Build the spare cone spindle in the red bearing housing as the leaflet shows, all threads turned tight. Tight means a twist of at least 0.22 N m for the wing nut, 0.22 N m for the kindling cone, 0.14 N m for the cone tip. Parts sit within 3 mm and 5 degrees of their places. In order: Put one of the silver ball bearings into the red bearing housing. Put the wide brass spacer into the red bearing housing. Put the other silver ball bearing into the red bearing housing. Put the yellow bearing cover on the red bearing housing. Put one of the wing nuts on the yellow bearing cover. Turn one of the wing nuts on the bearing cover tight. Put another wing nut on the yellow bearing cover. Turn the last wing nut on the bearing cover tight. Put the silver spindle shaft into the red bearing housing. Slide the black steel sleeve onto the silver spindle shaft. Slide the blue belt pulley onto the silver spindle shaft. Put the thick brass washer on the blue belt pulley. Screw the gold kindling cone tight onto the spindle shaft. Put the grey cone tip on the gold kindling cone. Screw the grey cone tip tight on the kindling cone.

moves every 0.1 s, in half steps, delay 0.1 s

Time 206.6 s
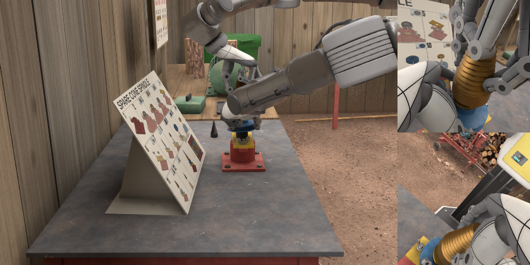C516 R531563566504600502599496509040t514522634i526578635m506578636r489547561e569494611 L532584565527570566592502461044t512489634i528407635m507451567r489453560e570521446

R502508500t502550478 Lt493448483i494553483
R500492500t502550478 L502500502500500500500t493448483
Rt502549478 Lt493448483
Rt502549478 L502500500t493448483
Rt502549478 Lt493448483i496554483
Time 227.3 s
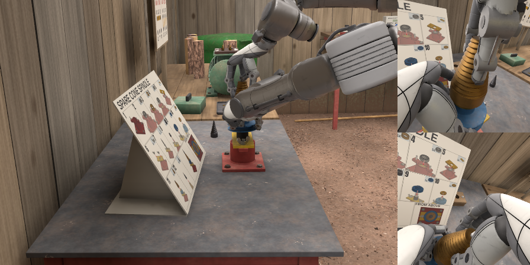C516 R531562567500600498435502576034t514523634i527573636m507573636r488547560e574497632 L533584565525570567591506459043t512488633i526405635m507451567r489453560e571523444

R505498495502562500500t503531491i496479493 Lt493450484
R506498497500522500500t503531491m499481492 Lt492450484
Rt503531491 Lt492450484
R504498497t503531491 Lt493450484
R502498502500500500500t503531491 Lt493450484
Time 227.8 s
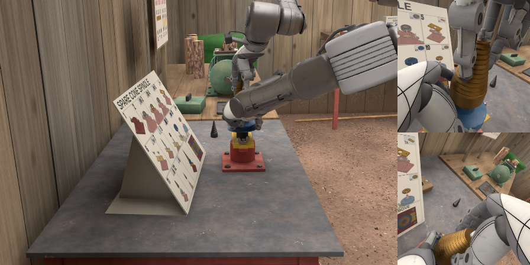C516 R531562567500600499479501598034t514523634i527573636m507573636r488547560e572483617 L533584565525570567591506459043t512488633i526406635m507451567r489453560e571523444

Rt503531491 Lt493450484
Rt503531491 Lt493450484
Rt503531491 Lt493450484
R502498502t503531491 Lt493450484
Rt503531491 Lt493450484
Rt503531491 Lt493450484
Rt503531491 Lt493450484
Rt502526494i497483495m499485494 Lt493450484
R504498497t501510498i499494498m500494498 Lt493450484
R505498495500496500500t500499500i500501500m500501500e500486488 Lt493450484
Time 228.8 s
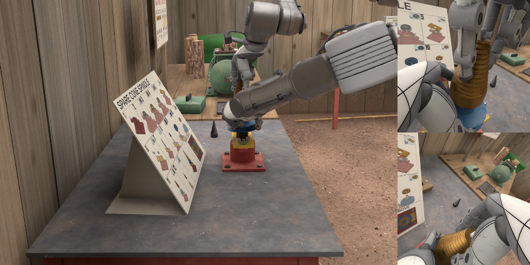C516 R531562567500600499479501598034t514522634i526572636m506572636r488547560e572483618 L533584565526570567591506459043t512488633i526405635m507451567r489453560e571523445

R505498495500486500500e502474488 Lt493450484
R506498497500472500500t500499500 Lt493450484
R502500500500440500500t500498500i499499500m500500499e511484529 Lt493450484
R502500500500406500500t499497500i499500500m500502500e519498564 Lt493450484
R502498500500386500500t499495500i499504499m500507500r500499503 Lt493450484
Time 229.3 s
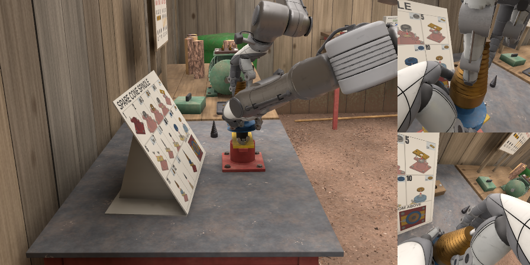C516 R531563566500600500443500582040t514520634i526577637m507575636r488547560e574478623 L533584565526570567591506459043t512487633i526405635m507451567r489453560e571523445

R504498499498382500500t500499500i499505498m500507499r501497506 Lt493450484
R504500499498382500500t500502500i499503498r501497507e543502600 Lt493450484
R502498500498384500500t501504500m500500499r501498507 Lt493450484
R502498502498384500500i500499500m500498500r500499505 Lt493450484
R502500502498382500500i500498501e549498577 Lt493450484
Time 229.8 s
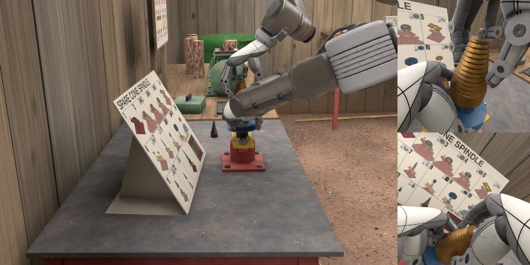C516 R532562566501600501400501504045t514521634i525582635m507581635r490544568e582478642 L533584565526570567591505460043t512487633i526405635m507451567r489453560e571523445

R502500502498382500500r500500502 Lt493450484
R504498499498386500500i500498500e524450510 Lt493450484
R502496500496414501500m500498500 Lt493450484
R500494500496448501500 Lt493450484
R500498500498470498500m501497500 Lt493450484
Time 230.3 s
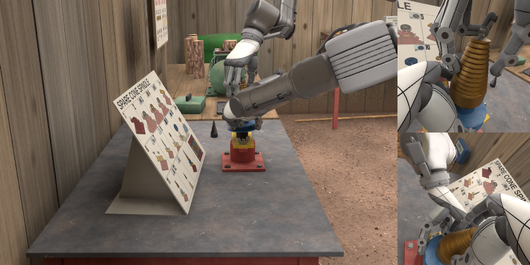C516 R532563566500600501434501425043t514522634i525580635m506581635r489544571e590470651 L533584565526570567591505460043t512487633i526405635m507451567r489453560e571523445

R502498500500476498500 Lt493450484
R500498502500476500500e490442441 Lt493450484
R500498500500476500500e490450441 Lt493450484
R500500498500476502500 Lt493450484
R506500497502476502500e493536517 Lt493450484
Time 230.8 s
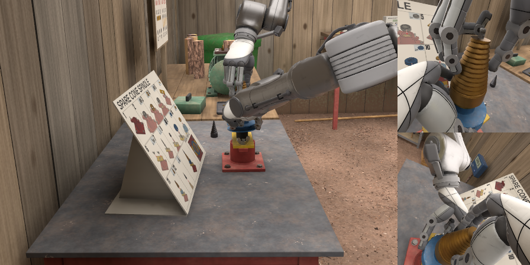C516 R531562567500600500453500412042t514522634i525580635m507579636r489544571e589458641 L533584565526570567591505459043t512487633i526405635m507451567r489453560e571523445

R506500501502472500500m499500500e493564542 Lt493450484
R504498501502454500500m499501500 Lt493450484
R504500501502432498500 Lt493450484
R504500501500416498500e471618511 Lt492450484
R502498500498400498500 Lt492450484
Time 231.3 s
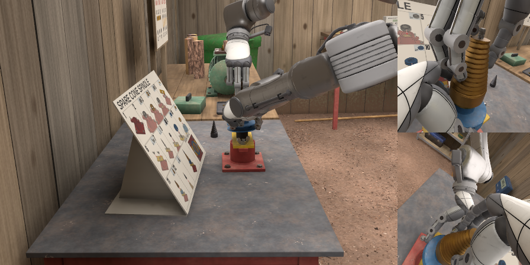C516 R532563567500600501500501400042t514522634i525580635m506580636r489544571e586480649 L533584565526570567591505460043t512487633i526405635m507451567r489453560e571523445

R502498498500390500500e447578438 Lt492450484
R502500498500384498500 Lt492450484
R502498498502382500500e444542396 Lt492450484
R502500498502382500500e451526386 Lt492450484
R502498498504382499500 Lt493450484
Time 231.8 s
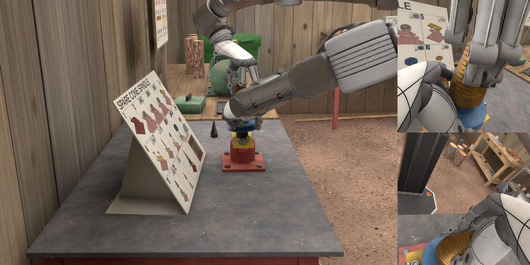C516 R532562567499600499578500437043t514520634i525580635m506580635r489544571e576493636 L533584565526570567591505460043t512487633i526405635m507451567r489453560e571523445

R502500498504382499500t500502500e466516390 Lt493450484
R502500498504392501500t501503500e477500409 Lt492450484
R502500500504434501500 Lt493450484
R502498502504474501500t501505499 Lt493450484
Lt492450484
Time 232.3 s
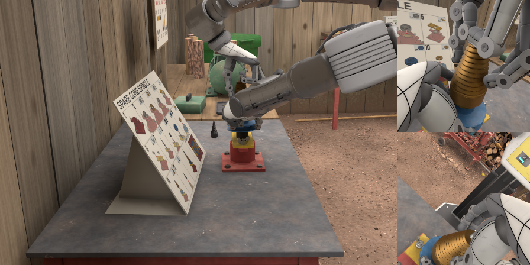C516 R532562566500600499599500513044t513519634i525580635m506580635r489544571e570494615 L533584565526570567591505459043t512487633i526405635m507451567r489453560e571523445

Rt501506499 Lt492450484
Lt493450484
Re497516494 Lt493450484
R502500502502500502500t501507499e498530498 Lt493450484
R502500502t500503500i500499500m500498500e498532498 Lt493450484
R500500502502502502500t500501500i500496500m500495500e499524496 Lt493450484
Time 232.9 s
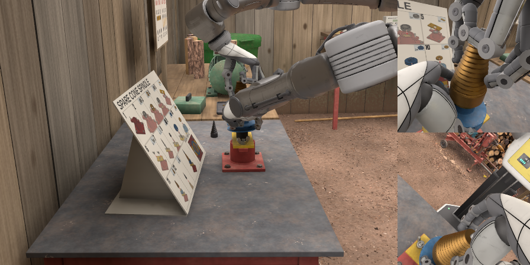C516 R532562566500600499599500514043t514520634i525580635m506580635r489544571e570498615 L533584565526570567591505459043t512487633i526405635m507451567r489453560e571523445

R502500502502506502500m500495500 Lt493450484
R502498502502510502500t500501500i500495500m500495500 Lt493450484
R500498502500516502500i500496500m500495500 Lt493450484
R500500502500530500500i500496500m500495500 Lt493450484
R502500502500548500500i500495500m500495500 Lt493450484
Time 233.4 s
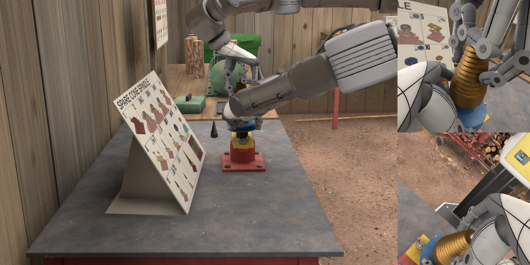C516 R532562566500600500600500505038t513519634i525574635m506573636r489544571e570499618 L533584565526570567591505459043t512487633i526405635m507451567r489453560e571523445

R502500502500580500500t501508499i500498500m500497499e512502551 Lt492450484
R502500502500608502500t502521496i499493498m500492496r500500497 Lt492450484
R501500504500622502500t503532492i498488496m500487494e535492600 Lt492450484
R503500504498626500500t503533491i498486495m499484493r500500497 Lt492450484
R503500504498626500500t503533490i498485495m499483493r500500497e554472605 Lt492450484
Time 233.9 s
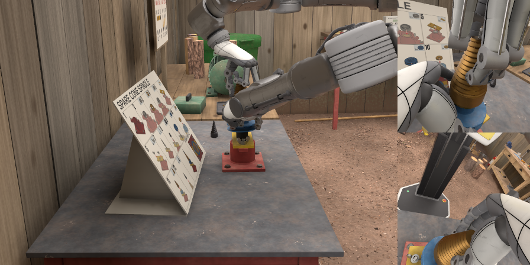C516 R531563566499600502572502431034t514521634i526572635m507572635r489544569e577497638 L533584565526570567591505459043t512487633i526405635m507451567r489453560e571523445

R503500504498624500500t503533491r500500497 Lt492450484
R505500503498612502500t503533491r500500497 Lt492450484
R505500503498598502500t503532491m500482493r500500497e540440546 Lt492450484
R505500503498588502500t503532491r500501497 Lt492450484
R505500503498580500500t503532491r500501497 Lt492450484
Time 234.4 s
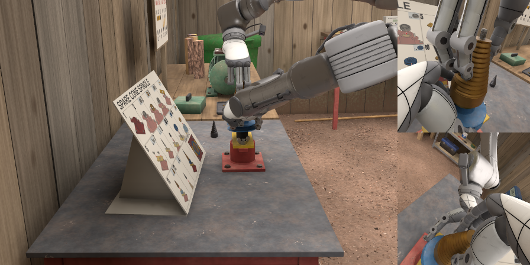C516 R531562566500600502491502400034t514522634i526572635m506573636r490544565e587487653 L533584565526570567591505459043t512487633i526405635m507451567r489453560e571523445

R508500501498574500500t503531490e515494518 Lt492450484
R510502498500572500500t502531491m500481492r500501498e511560531 Lt493450484
R510502498500586500500t502531491e505610530 L502498500t493450484
R508502499500606500500t502531491r499501499e491608508 Lt493450484
R506500499500620500500t502531491r499501499e471576470 Lt493450484
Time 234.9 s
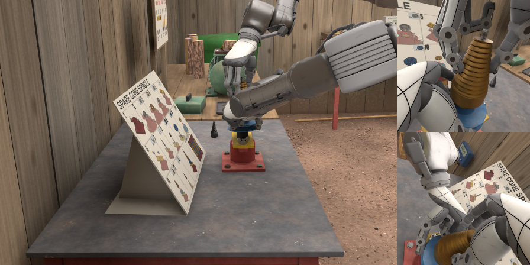C516 R531562567501600501423501437034t514523634i526572635m507573636r489545561e591495659 L533584566526570567591505459043t512488633i526405635m507451567r489453560e571523445

R508500497500626500500t502530491 Lt493450484
R507500495500626500500t502530491m499480491e440528417 Lt493450484
R507500495502626500500t502530491i497483495e435504399 Lt493450484e501508504
R507500493502624500500t502530491e437484389 Lt493450484
R507500493504622499500t502529491e444446379 Lt493450484
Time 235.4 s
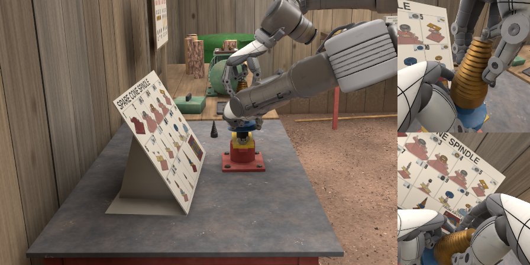C516 R531563567501600498405501530034t514524634i526573635m507574636r488546560e581501646 L533584565526570567591506459043t512488633i526405635m507451567r489453560e571523445

R507500495504624497500t502529491m499479491e454404370 Lt493450484
R505500495504624497500t502529491e470380365 Lt493450484
R506498497502590500500t502529491e485412397 Lt493450484
R506498497502542502500t502529491 Lt493450484
R506498499500510500500t502529491 Lt493450484
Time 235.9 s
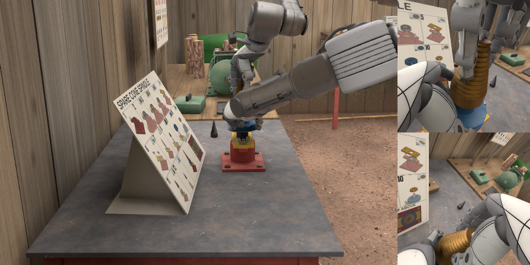C516 R531563566500600499475501597033t514524634i526573635m506574636r488546560e572481617 L533584565525569567591506459043t512488633i526405635m507451567r489453560e571523445

Rt502529491 Lt493450484
R502498502500500500500t502529491 Lt493450484
Rt501529491 Lt493450484
Rt501529491 Lt493450484
Rt501529491 Lt493450484
Rt501529491 Lt493450484
R502498502t501530491 Lt493450484
Rt501530491 Lt493450484
Rt501530491 Lt493450484
Rt501530491 Lt493450484
R504498499t500518496i498490497m500488495 Lt493450484
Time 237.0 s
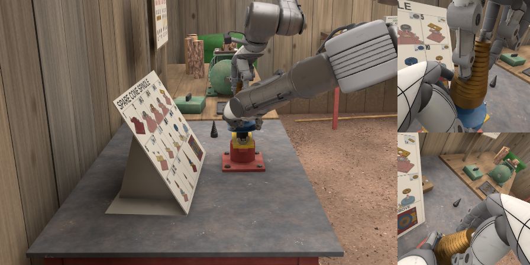C516 R531563567500600499480501598034t514523634i526573635m506573636r488546560e572480616 L533584565526570567591506459043t512488633i526405635m507451567r489453560e571523445

R506500497t500503500i500498500m500498500 Lt493450484
R508500497502492500500t500499500i500501500m500501500 Lt493450484
R506500497502480500500 Lt493450484
R504500499500460500500t500499500i499500500m500500499 Lt493450484
R502500500500426498500t500498500 Lt493450484
R502500500500396498500t499496500i500502500m500503500e521490569 Lt493450484
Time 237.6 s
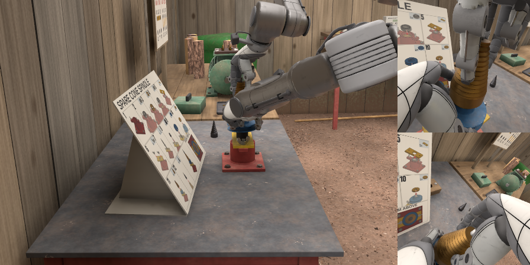C516 R532563566500600500461500592038t514522634i526577636m506575636r488546560e573479618 L533584565526570567591506459043t512487633i526405635m507451567r489453560e571523445

R504500499500384500500t500498500i500503499m500506500r500498504 Lt493450484
R504498499498384500500t500501500m501506499r501497507e538496595 Lt493450484
R504500501498384500500i499502499r501498508 Lt492450484
R502498502498384500500i499500499m501500499r500499506e550502597 Lt492450484
R502498502498382500500m500498500r500500504 Lt492450484
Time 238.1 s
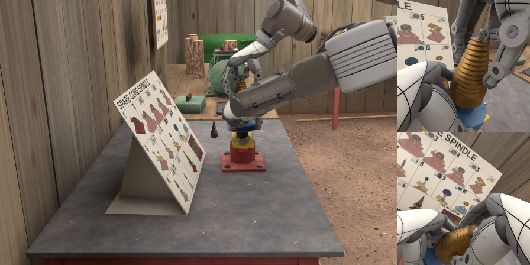C516 R532563566501600501401501516044t514521634i526581635m507582635r489543567e580477638 L533584565526570567591505460043t512487633i526405635m507451567r489453560e571523445

R502498502496382501500i500499500r500500503e547490567 Lt492450484
R502500502496382499500i500498500 Lt492450484
R502498502498396498500i500499501m500498500 Lt492450484
R500496500496430501500i500498501m500497500 Lt492450484
R500496498496460501500m500496500 Lt492450484
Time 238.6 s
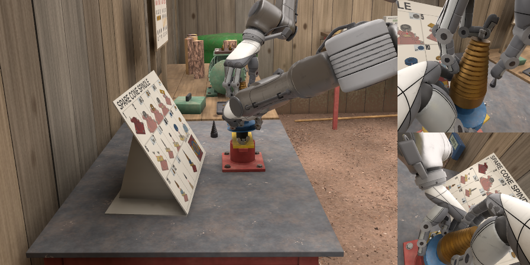C516 R532563566501600502431502428044t514521634i525581635m507582636r489543571e590471651 L533584565526570567591505460043t512487633i525405635m507451567r489453560e571523445

R500498500498474498500e493448457 Lt492450484
R502498500500476500500 Lt492450484
R503502495500476500500 Lt492450484
R500498498500476500500m501498499e485412383 Lt492450484
R494492501500476502500e486438405 Lt492450484
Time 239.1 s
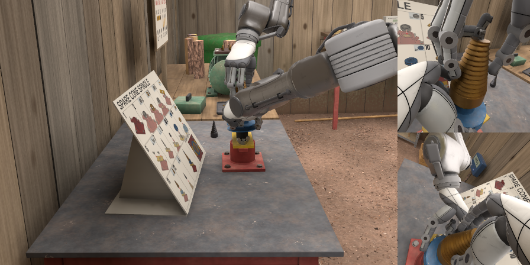C516 R531563566500600499452499412042t514521634i525579636m507579636r489543571e588454635 L533584565526570567591505460043t512487633i525405635m507451567r489453560e571523445

R502496502502476500500t500501500m500500499e490478449 Lt492450484
R509504503502472498500m500502500e486508478 Lt492450484
R504502501500454498500e481520483 Lt492450484
R502500502500438500500e474530480 Lt492450484
R502502502500426500500e468544481 Lt492450484
